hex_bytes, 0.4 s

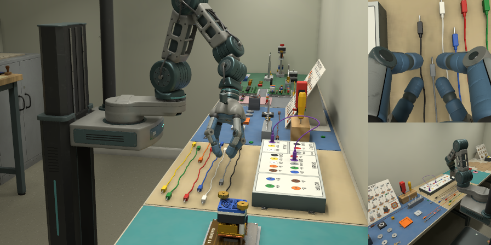R 122 422 1330, -12 86 -50, -51 38 77, 32, tips 0 -25 158, 26 0 158, 0 25 158, -26 0 158. Base. Camera 525, 0 24 97, 100 -1 0

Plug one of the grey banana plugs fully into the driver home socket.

7D186894981B824778CD2800800800800800800800800800800800800800800800
